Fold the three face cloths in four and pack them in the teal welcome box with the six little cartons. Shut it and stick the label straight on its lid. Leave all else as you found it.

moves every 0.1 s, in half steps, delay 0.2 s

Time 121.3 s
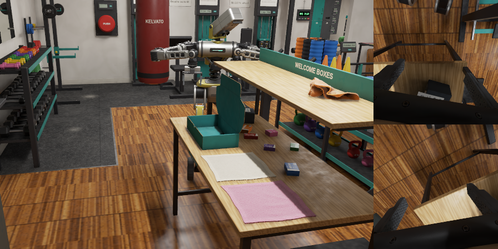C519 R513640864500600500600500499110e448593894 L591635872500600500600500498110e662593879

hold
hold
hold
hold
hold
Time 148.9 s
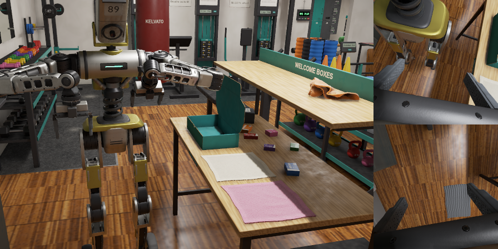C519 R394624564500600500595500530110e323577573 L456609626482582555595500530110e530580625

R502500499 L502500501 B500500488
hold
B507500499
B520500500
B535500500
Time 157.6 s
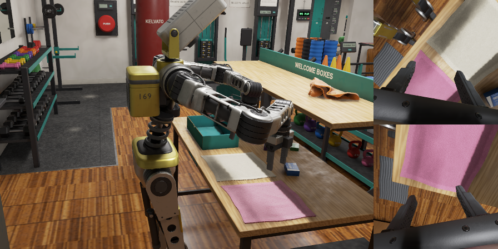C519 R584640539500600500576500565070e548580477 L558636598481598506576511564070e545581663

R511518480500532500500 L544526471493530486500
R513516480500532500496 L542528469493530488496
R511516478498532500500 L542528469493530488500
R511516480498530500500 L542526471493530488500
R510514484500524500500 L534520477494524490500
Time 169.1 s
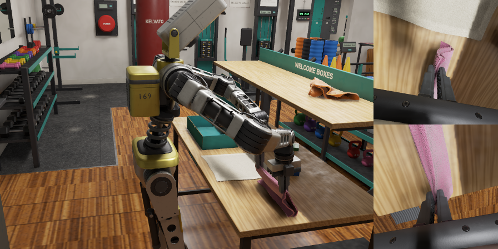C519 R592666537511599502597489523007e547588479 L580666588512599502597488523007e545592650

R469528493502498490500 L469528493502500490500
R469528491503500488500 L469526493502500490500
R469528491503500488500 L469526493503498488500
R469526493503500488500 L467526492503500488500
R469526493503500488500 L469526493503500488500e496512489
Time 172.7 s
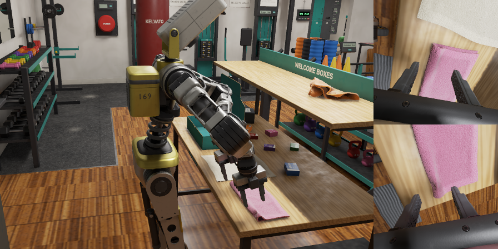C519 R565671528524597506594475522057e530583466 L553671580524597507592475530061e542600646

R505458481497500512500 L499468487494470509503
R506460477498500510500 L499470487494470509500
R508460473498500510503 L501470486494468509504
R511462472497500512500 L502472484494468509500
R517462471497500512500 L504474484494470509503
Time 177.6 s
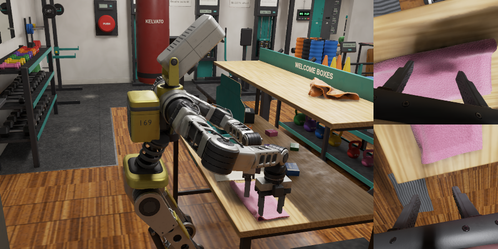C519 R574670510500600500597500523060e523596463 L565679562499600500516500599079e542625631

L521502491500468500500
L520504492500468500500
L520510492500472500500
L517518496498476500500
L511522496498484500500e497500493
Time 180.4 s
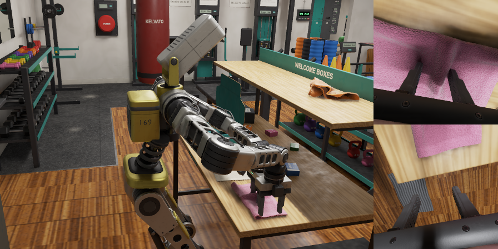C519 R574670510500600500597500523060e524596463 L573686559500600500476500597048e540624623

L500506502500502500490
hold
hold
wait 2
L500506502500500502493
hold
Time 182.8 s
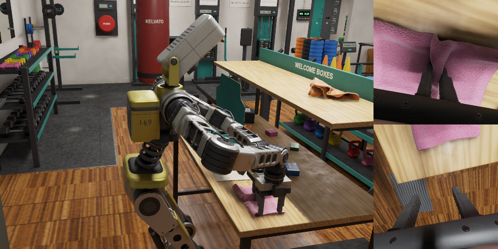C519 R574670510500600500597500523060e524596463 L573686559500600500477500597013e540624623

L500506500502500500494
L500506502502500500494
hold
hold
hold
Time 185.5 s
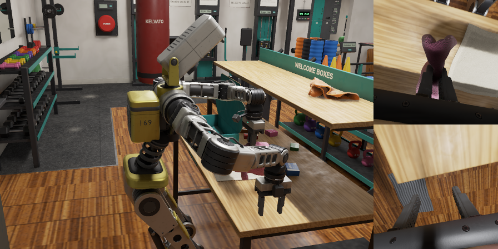C519 R574671510500600500597500523060e523596463 L568639581501600500477500597012e549598648

L490480541
L495490521
hold
hold
hold
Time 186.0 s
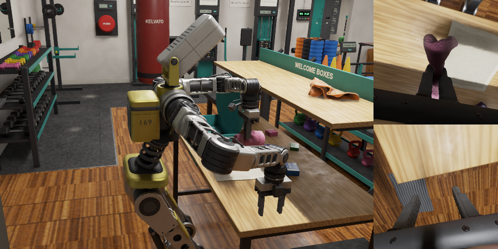C519 R574670510500600500597500523060e524596463 L565633592500600500477500597012e547592661

hold
hold
hold
hold
hold
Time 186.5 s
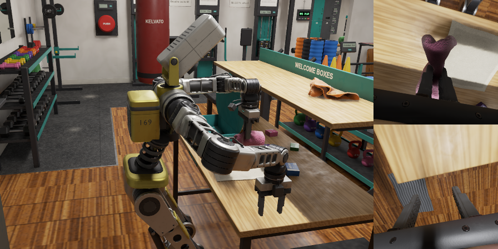C519 R574670510500600500597500523060e524596463 L565633592500600500477500597012e547592661

hold
hold
hold
hold
E507501
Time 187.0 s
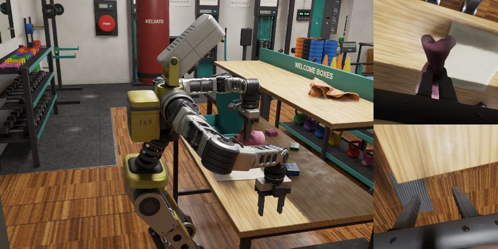C519 R574670510500600500597500523060e524596463 L565633592500600500477500597012e547592661

E529501
E562500
E594500
E613500
E613500
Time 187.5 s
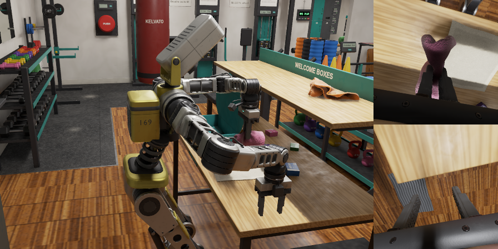C519 R574670510500600500597500523060e524596463 L565633592500600500477500597012e547592661

E593500
E559500
hold
hold
hold
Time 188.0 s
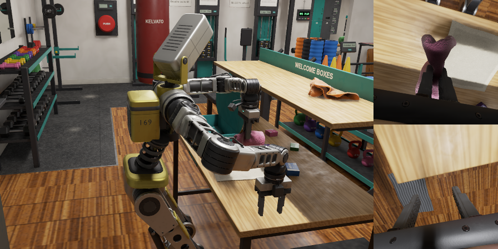C519 R574670510500600500597500523060e524596463 L565633592500600500477500597012e547592661

hold
hold
hold
hold
hold
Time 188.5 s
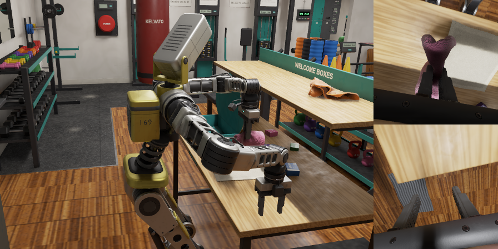C519 R574670510500600500597500523060e524596463 L565633592500600500477500597012e547592661

hold
L499500506
L497500525e491482527
L493500552e481476556
L490500577e472488574
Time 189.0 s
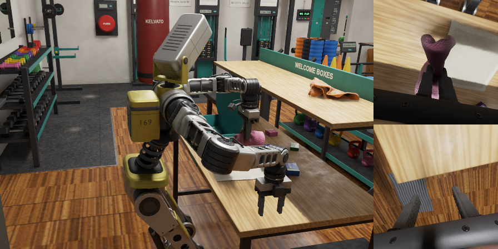C519 R574671510500600500597500523060e524596463 L565633593500600500477500597012e547592661

L487502592498500501500e462504587
L487502600
L486500598
L487502595
L487502592
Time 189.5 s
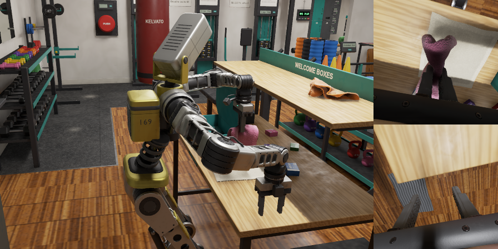C519 R574670510500600500597500523060e524595463 L562634615500600499477501597012e538590680

L488502591
L487502590
L486502588
L486504588
L487504587
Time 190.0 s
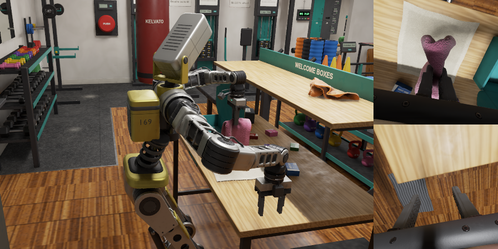C519 R574671510500600500597500523060e524596463 L559634640500600499477501597012e522592699

L488504584
L487504582
L487504582
L488504581
L487504580
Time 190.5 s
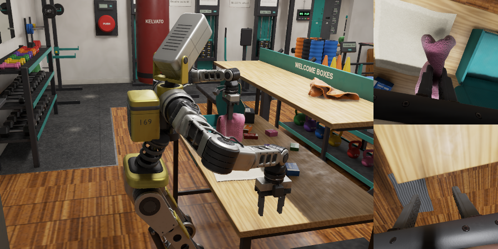C519 R574670510500600500597500523060e524595463 L555635663500600499477501597012e504594710

L487504580
L487506580
L487508580
L485510581
L486510575
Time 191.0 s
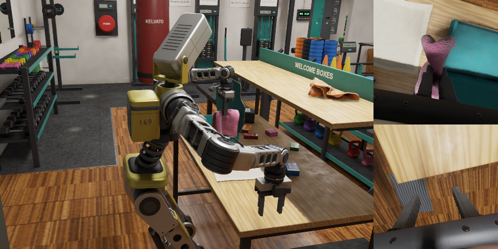C519 R574670510500600500597500523060e524595463 L552637684500600499477501597012e489595715

L487512570
L489516557
L491518546
L493526536
L494534528
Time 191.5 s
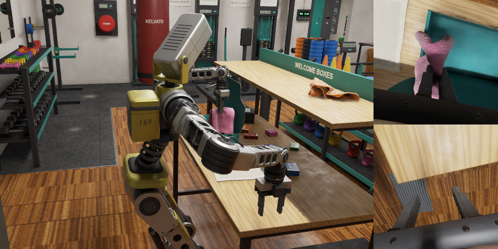C519 R574670510500600500597500523060e524596463 L548640702500600499477501597012e478595716

L495544522
L495550519
L495552519
L495550519
L495544522
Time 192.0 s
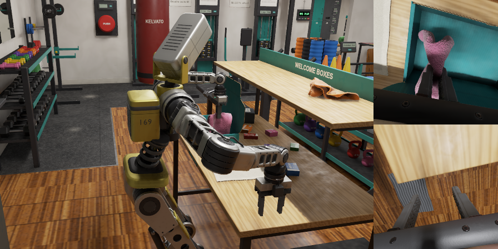C519 R574670510500600500597500523060e524596463 L547651709500600499477501597012e475596716

L494538525
L492532529
L490528536
L490524542
L490524542
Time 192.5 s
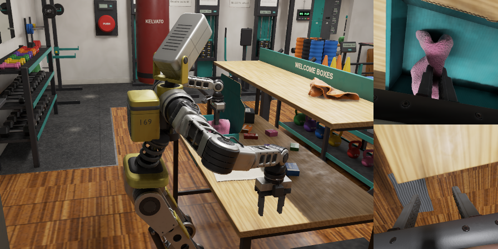C519 R574670510500600500597500523060e524596463 L545662716500600499477501597012e473598716

L489524544
L491522546
L488522546
L489520544
L489520544
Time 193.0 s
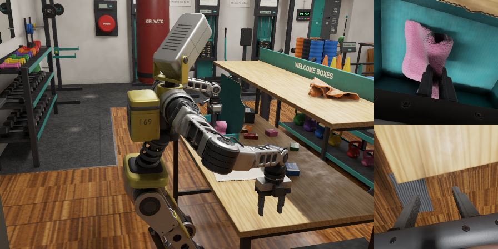C519 R574670510500600500597500523060e524596463 L542668728500600499476501597012e473598716

L491520543
L490522542
L491520540
L490520542
L491520540
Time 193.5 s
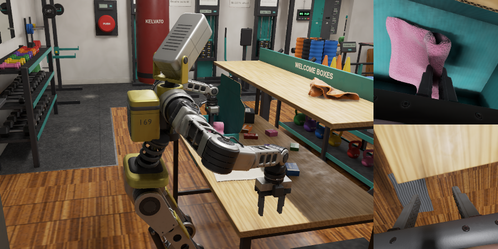C519 R574670510500600500597500523060e524596463 L539674741500600499477501597012e474600716

L490520539
L490520539e516502500
L491520540
L493516539
L490518539
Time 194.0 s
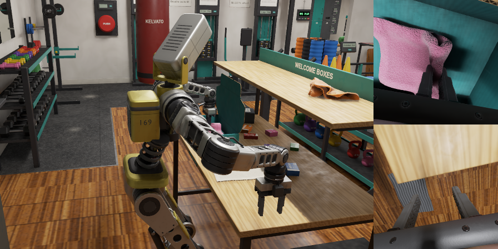C519 R574671510500600500597500523060e524596463 L537679750500600499477501597012e477602716

L490518539
L492514529
L495510519503500500500
L497506512
hold
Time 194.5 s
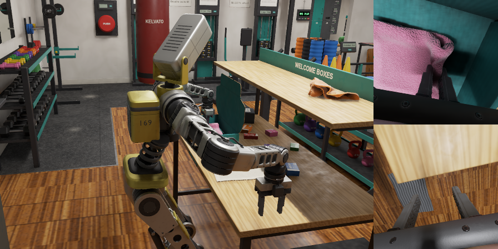C519 R574670510500600500597500523060e523596463 L535683759500600499477501597012e483605715

hold
L498504501
L498504501501500502507
hold
L500504503500500500511
hold
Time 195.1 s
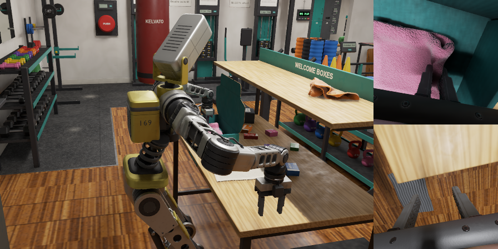C519 R574671510500600500597500523060e523596463 L535684760500600500477500597013e484605715

L501502502500500500515
L500502503
L501502502500502500513
L501500502
L501498502
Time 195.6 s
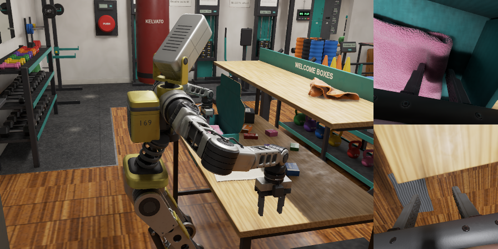C519 R574670510500600500597500523060e523596463 L534684761500600500477500597051e484605715

L498486504
L497474505500498500503
L497458505
L497450502
L496446501
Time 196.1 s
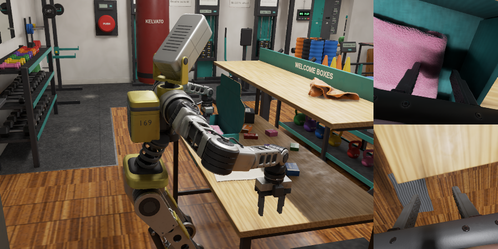C519 R574670510500600500597500523060e523596463 L534680762500600499477501597055e484604715

L493446498
L488446492
L482446481500500500503
L475444469
L470442460500500500503
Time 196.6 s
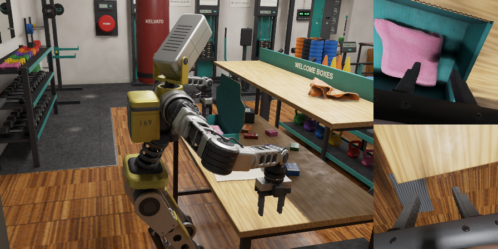C519 R574670510500600500597500523060e523596463 L532665761500600500477500597055e478599716

L464438452
L462438449
L468450457
L477466467
L488482482
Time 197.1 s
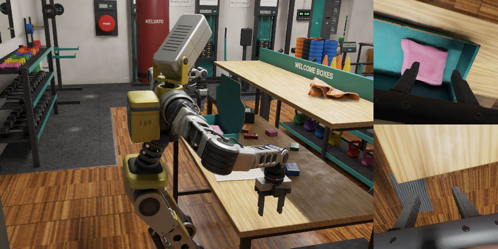C519 R574670510500600500597500523060e523596463 L523649749500600501477500597060e461594715

hold
hold
hold
hold
L507500497500510500500
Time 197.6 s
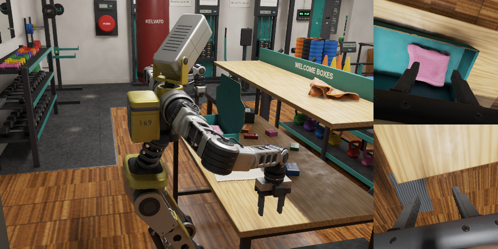C519 R574670510500600500597500523060e523596463 L521646746500600500477500597060e456592714

L514502492500518500500
L520504489500526500500
L521504488500532500500
L524506488500534500500
L523508487500534500497
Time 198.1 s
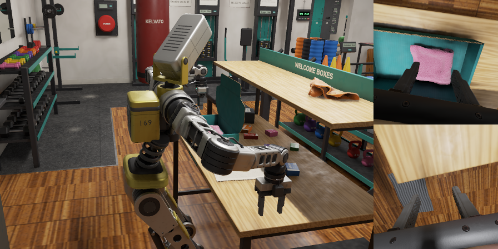C519 R574670510500600500597500523060e523596463 L524646744500600500491500600060e458593714

L521510488500534500500
L521512488500534500500
L521514488500534500500
L520516489500534500500
L520516489500534500500
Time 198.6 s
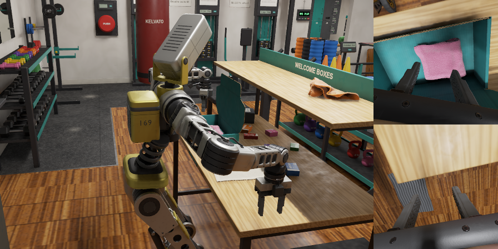C519 R574670510500600500597500523060e523596463 L530649741500600500523500597057e462594715

L518518491500534500497
L518520491500534500500
L515522490500534500500
L515522490500534500500
L515524490500534500500
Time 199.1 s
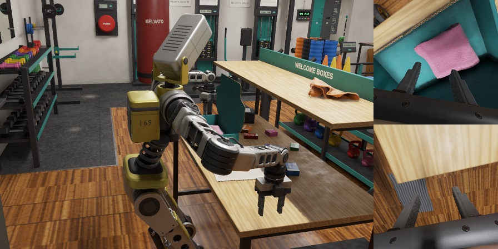C519 R574670510500600500597500523060e523596463 L535654738500600500555500583054e467595716

L515524493500534500500
L512526493500534500497
L512528493500534500500
L512528493500534500500e512498503
L512528493499534498500
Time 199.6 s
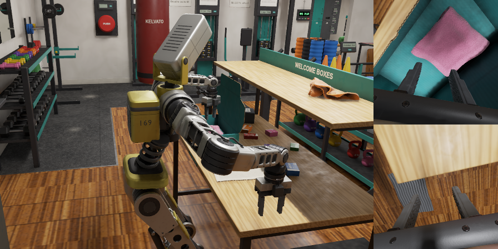C519 R574670510500600500597500523060e523596463 L539661736500600500577500564051e470597716

L512528493499532498500
L509532493500530500500
L509534495502528499500
L509546495500524500500
L509556495500518500500
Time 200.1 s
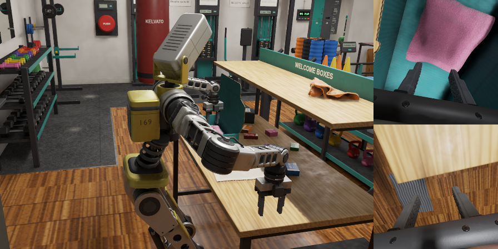C519 R574671510500600500597500523060e524596463 L542669734500600500592500539051e473598716

L509556495500516500500
L505548496500514500500
L502538499500508500500
L500528500
L500518500
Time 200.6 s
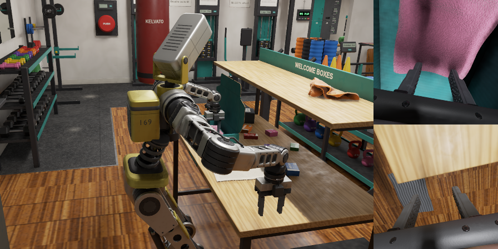C519 R574670510500600500597500523060e524596463 L543682733500600499597501523051e478602716

L499514498
L499512498
L500510497500500500500
hold
L500510497
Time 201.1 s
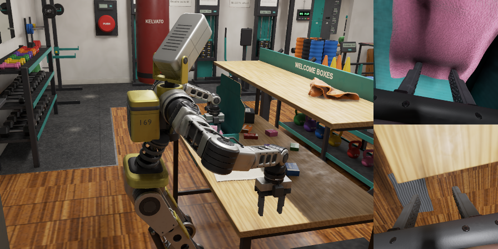C519 R574670510500600500597500523060e524596463 L543685733500600500597500523051e479603715

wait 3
L500508497498500501492
hold
R501500502
L499508498
L499508498498500501492
hold
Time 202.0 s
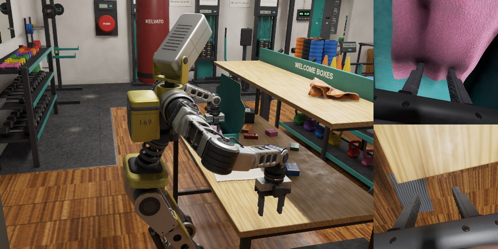C519 R574671510500600500597500523060e524596463 L544685733500600500597500523043e479603715

L499508498500500500493
hold
L497508500498500501492
hold
L497508500498500501491
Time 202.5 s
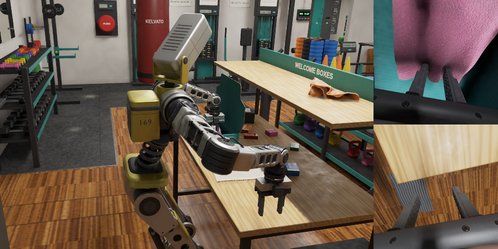C519 R574671510500600500597500523060e524596463 L544685733500600501597499523030e479603715

hold
L497508500498500501492
hold
L497508500500500500494
L497508500500500500494
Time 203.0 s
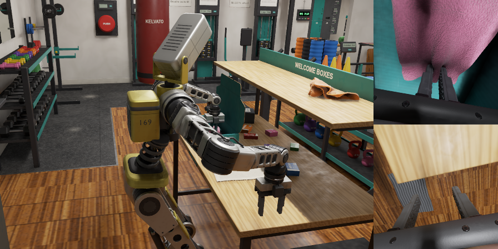C519 R574671510500600500597500523060e524596463 L544685733500600500597500523012e479603715

L497508500498500501494
hold
hold
L497496502
L497484505
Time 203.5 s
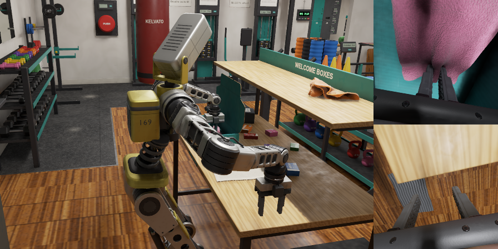C519 R574671510500600500597500523060e524596463 L544685733501600500597500523011e479603715

L495472509
L496462514
L497458515
L497460518
L495462519
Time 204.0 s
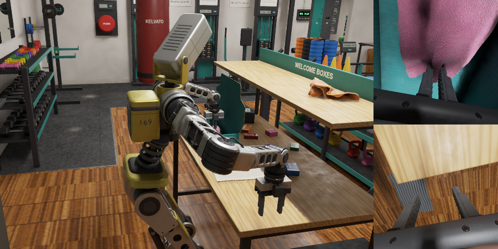C519 R574671510500600500597500523060e524596463 L543680735500600499597500523011e477601716

L495462522
L494464525
L494466528
L494468531
L492470532
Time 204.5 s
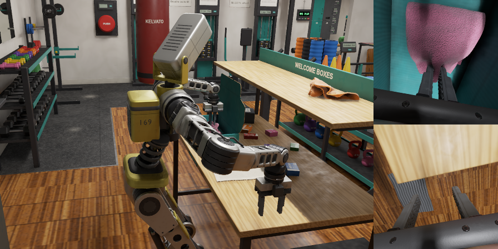C519 R575670510500600500597500523060e524596463 L542669741500600499597500523011e476599716

L492474532
L493476533
L492478535
L492480537
L490480539
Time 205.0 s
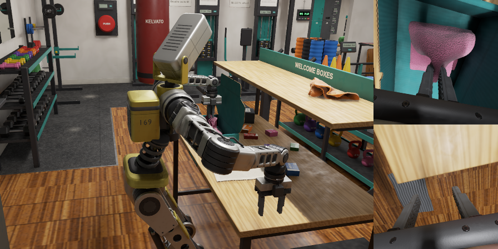C519 R575671510500600500597500523060e524596463 L540662749500600499597500523011e476598716

L490484539
L492488532
L495492522
L499496511
L500500503
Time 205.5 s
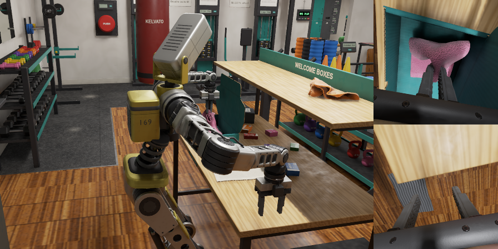C519 R575671510500600500597500523060e524596463 L537657759500600499597500523011e480598716

hold
hold
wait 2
L502502493
L503506485
L505510478
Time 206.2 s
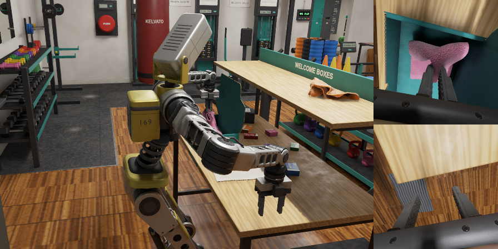C519 R575671510500600500597500523060e524596463 L537657760500600499597500523011e480598716

L506514475
L504516473
L504518473
L504518473
L506520475
